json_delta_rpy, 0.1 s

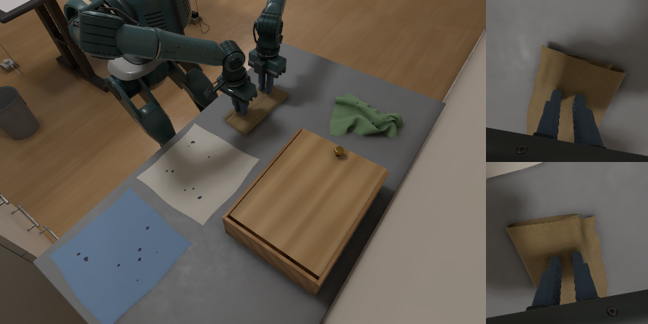R 446 -65 35, 0 11 -99, -100 3 1, 16. L 449 57 34, 0 -10 -99, 100 -2 0, 16. Base. Camera 933 -595 739, -41 43 -80, 78 62 -6

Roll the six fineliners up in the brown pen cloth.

{"right": {"position": {"x": 0.0, "y": 0.0, "z": -0.7}}, "left": {"position": {"x": 0.0, "y": -0.1, "z": -0.4}}}
